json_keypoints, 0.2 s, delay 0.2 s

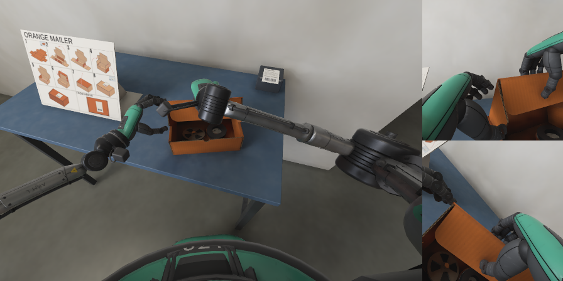R 516 -9 177, 34 1 -94, 94 10 34, 39, tips 16 18 124, 21 73 125, 4 72 125, -12 68 122, -28 69 109. L 494 111 158, 47 -70 -53, -74 1 -67, 71, tips 15 -11 124, 21 -98 126, 4 -96 126, -13 -90 122, -28 -92 108. Base. Head -5 50. Camera 105 -7 549, 59 -6 -81, -9 -100 1
{"right": {"points": [475.5, -10.3, 290.2, 488.6, -12.5, 167.3, 543.6, -6.4, 187.2], "thumb": [15.7, 18.5, 124.3], "index": [20.9, 72.6, 125.2], "middle": [3.9, 71.9, 125.3], "ring": [-12.5, 68.2, 121.6], "little": [-27.7, 69.2, 109.2]}, "left": {"points": [437.0, 195.3, 222.3, 460.0, 111.5, 127.7, 527.9, 110.9, 188.9], "thumb": [15.0, -10.5, 123.9], "index": [20.8, -97.6, 125.5], "middle": [3.8, -96.1, 125.7], "ring": [-12.9, -90.5, 121.6], "little": [-27.9, -92.4, 108.0]}, "base": [0.0, 0.0, 0.000], "head": [-0.088, 0.874]}

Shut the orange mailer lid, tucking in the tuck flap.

{"right": {"points": [453.5, -9.2, 270.0, 483.2, -12.0, 150.5, 532.3, -7.4, 175.3], "thumb": [15.4, 20.6, 124.4], "index": [20.9, 70.9, 125.3], "middle": [3.9, 71.0, 125.2], "ring": [-12.4, 66.8, 121.4], "little": [-27.8, 69.0, 109.2]}, "left": {"points": [418.3, 232.2, 256.2, 422.8, 161.9, 146.2, 510.8, 159.3, 199.8], "thumb": [14.8, 1.0, 124.1], "index": [20.9, -98.1, 125.4], "middle": [3.8, -95.2, 125.7], "ring": [-12.9, -94.5, 121.5], "little": [-28.4, -95.7, 107.0]}, "base": [-0.1, 0.1, 0.000], "head": [-0.086, 0.874]}
